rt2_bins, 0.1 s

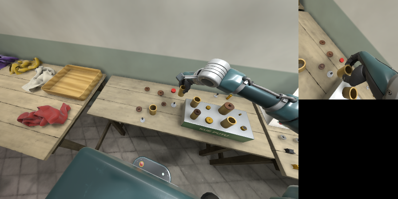R 528 -19 199, 0 1 -100, 90 44 1, 28, tips 15 26 124, 24 69 126, 7 69 125, -10 41 56, -22 41 51. Base. Camera 121 23 618, 53 21 -82, 36 -93 0

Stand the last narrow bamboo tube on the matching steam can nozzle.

0 129 109 132 128 129 121 219 128 128 128 128 128 128 128 128 128 128 129 128 128 128 128 128 128 128
